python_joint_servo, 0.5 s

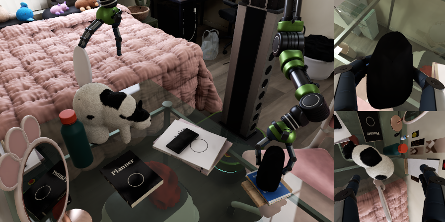R joints -12 72 26 9 -108 13, 827 -46 425, 48 9 -87, 88 -4 47, 126, tips 0 -75 146, 12 74 147, -12 74 147. L joints 47 16 69 53 -76 45, 564 560 124, 55 24 -80, 42 -91 1, 65, tips 0 40 145, 12 -40 147, -12 -43 147. Torso joints 729. Camera 1171 760 796, -49 -61 -62, -77 63 -2
right.servo_j([-0.210, 1.263, 0.454, 0.150, -1.887, 0.227])
right.gripper.move(0.126)
right.move_thumb(0.000, -0.075, 0.146)
right.move_index(0.012, 0.074, 0.147)
right.move_middle(-0.012, 0.074, 0.147)
left.servo_j([0.814, 0.279, 1.206, 0.923, -1.332, 0.783])
left.gripper.move(0.065)
left.move_thumb(0.000, 0.040, 0.145)
left.move_index(0.012, -0.040, 0.147)
left.move_middle(-0.012, -0.043, 0.147)
torso.move(0.729)

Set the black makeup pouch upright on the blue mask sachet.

right.servo_j([-0.209, 1.262, 0.457, 0.150, -1.889, 0.227])
left.servo_j([0.826, 0.315, 1.089, 0.936, -1.287, 0.712])
left.gripper.move(0.050)
left.move_thumb(0.000, 0.028, 0.144)
left.move_index(0.012, -0.030, 0.146)
left.move_middle(-0.012, -0.031, 0.146)
